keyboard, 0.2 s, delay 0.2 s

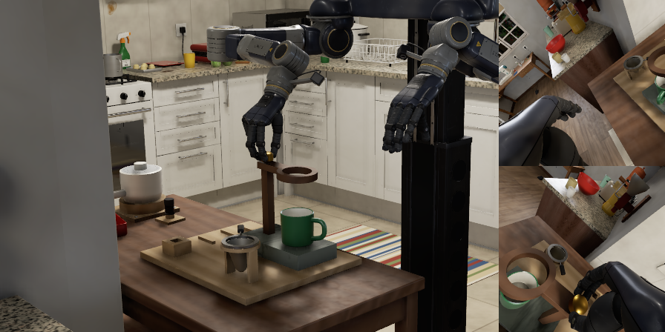R 27 429 1874, 1 100 0, -67 1 -74, 23, tips 16 28 124, 24 66 126, 6 66 124, -10 43 56, -22 42 51. L 312 365 1668, 0 100 0, 77 0 63, 96, tips 15 12 123, 21 -106 124, 4 -106 125, -13 -107 122, -28 -104 102. Base. Camera 1525, -1 24 97, 100 3 0

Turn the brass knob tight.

R> w1 e19 x15
